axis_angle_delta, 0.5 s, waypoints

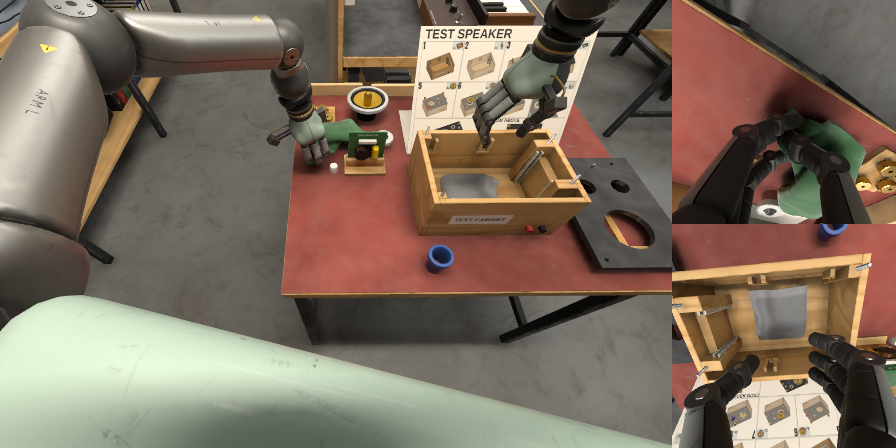R 643 -196 1016, 0 0 -100, -23 97 0, 56, tips 0 -38 145, 23 36 147, 0 36 147, -23 36 147. L 665 202 833, 11 -13 -99, 77 64 0, 0, tips 0 5 144, 23 10 141, 0 -11 148, -23 5 142. Base. Camera 124 16 1403, 51 12 -85, 23 -97 0

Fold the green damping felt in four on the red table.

right position: 0.0 0.0 0.0; rotation: -0.54 0.84 0.00 0.1; gripper: 5.6; thumb: 0.0 0.0 0.0; index: 0.0 0.0 0.0; middle: 0.0 0.0 0.0; ring: 0.0 0.0 0.0
left position: 1.2 0.2 3.3; rotation: 0.22 -0.75 -0.63 0.1; thumb: 0.0 -1.8 -1.1; index: 0.0 0.0 0.0; middle: 0.0 1.7 -0.7; ring: 0.0 0.0 0.0
base: 0.0 0.0 0.0
